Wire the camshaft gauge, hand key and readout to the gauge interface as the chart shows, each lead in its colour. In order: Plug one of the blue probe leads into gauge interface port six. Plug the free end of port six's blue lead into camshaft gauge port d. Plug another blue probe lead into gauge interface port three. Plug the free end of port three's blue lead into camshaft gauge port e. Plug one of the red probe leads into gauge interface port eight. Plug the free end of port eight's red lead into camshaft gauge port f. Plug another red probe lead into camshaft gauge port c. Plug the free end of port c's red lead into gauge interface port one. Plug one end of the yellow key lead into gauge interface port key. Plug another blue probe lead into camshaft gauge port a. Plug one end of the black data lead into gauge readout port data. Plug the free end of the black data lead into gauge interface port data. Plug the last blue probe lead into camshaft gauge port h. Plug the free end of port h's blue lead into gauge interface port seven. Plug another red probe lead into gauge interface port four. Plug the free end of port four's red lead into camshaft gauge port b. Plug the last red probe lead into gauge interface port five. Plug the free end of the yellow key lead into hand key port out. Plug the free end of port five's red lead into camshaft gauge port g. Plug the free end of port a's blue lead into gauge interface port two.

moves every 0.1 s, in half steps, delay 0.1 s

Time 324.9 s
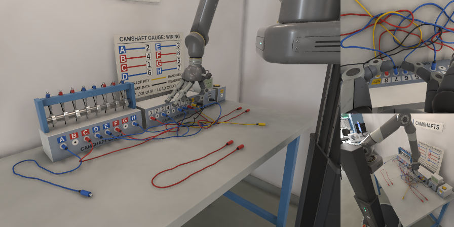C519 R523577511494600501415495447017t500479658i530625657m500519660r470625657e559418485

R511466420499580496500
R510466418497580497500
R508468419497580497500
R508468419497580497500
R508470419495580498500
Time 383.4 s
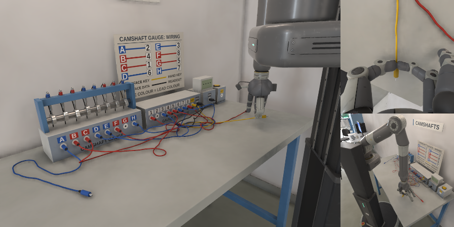C519 R594592492500600500524500597000t500487658i530602673m500509660r470600674e592424482

R498460520i500496502
R497442539502484499500
R497440558502460499500t500503498m500494496
R497450571504440499500t500504498i500498501m500493496r500498501e518472477
R497466573504428499500i500498501m500492495e531490485
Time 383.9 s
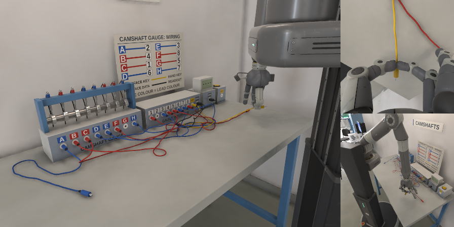C519 R593583498500600501515499599000t500487658i530598675m500509660r470598675e592416476

R499480570504422499500t500505497i500498501m500491494r500497501e542504492
R499488570506420500500t500506497i500498501m500490494
R499490572507420502500t500506496m500489493
R499492572505420502500
R499492572506420504500t500507496i500499500m500488493
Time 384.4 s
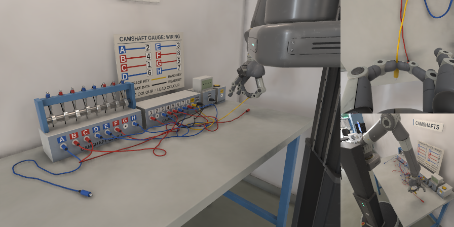C519 R592575520498600505440495580000t500487658i530596676m500509660r470595676e604417474

R499492570504420505500
R499490570504422505500
R498492568504424505500
R499494566504426505500
R499494564502428506500
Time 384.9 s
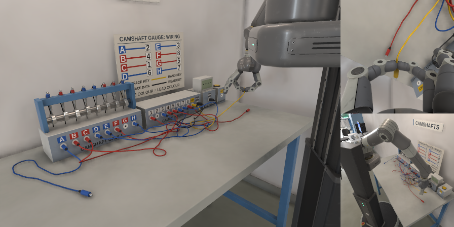C519 R591573539490599504402490517000t500487658i530595676m500509660r470595676e620430475

R497496565502430506500e519568519
R494506563502430506500e507576525
R492514562499430504500
R486530564499436504500
R482546563501444504500
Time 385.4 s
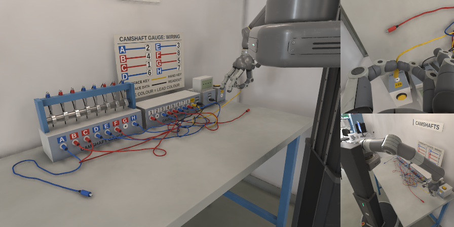C519 R590573556485599495414484451000t500487658i530595676m500509660r470595676e622449481

R478558554501460502500
R480562541502482499500
R481554525
R487540517
R493522511
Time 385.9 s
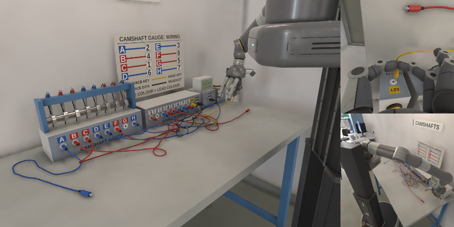C519 R585588569485598489433482428000t500487658i530595676m500509660r470595676e608473490

R497510503t500505497m500492495r500499501
Rt500503498m500495497r500500501
Ri500501500r500501500
Ri500502499r500502499
Ri500502499
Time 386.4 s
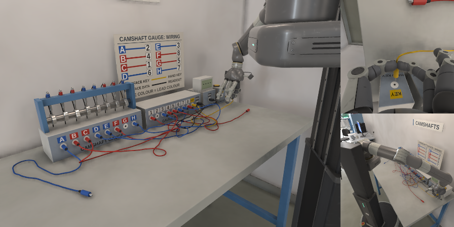C519 R584591570485598490432483428000t500487658i530595676m500509660r470595676e606476491

R499500503
R494502508
R488504515
R488504515
R492502509
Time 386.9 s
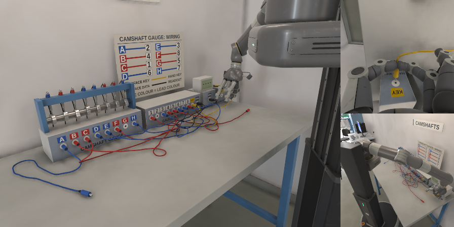C519 R582592572485598491432483428000t500487658i530597675m500509660r470597675e603478491

R496498506t500504498m500494497
R494496506i500499500m500493497
R493494504i500499501r500499500
R496490501i500499501
R496486499t500505497i500499501m500492495
